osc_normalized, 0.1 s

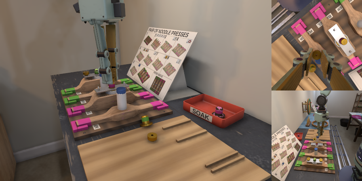R 568 -127 149, 0 -2 -100, 71 70 -1, 25. Camera 398 -697 329, 38 85 -37, 90 -42 -3

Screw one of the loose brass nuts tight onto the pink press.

[-0.024, 0.122, -0.013, 0.003, 0.003, 0.191, 0.82]
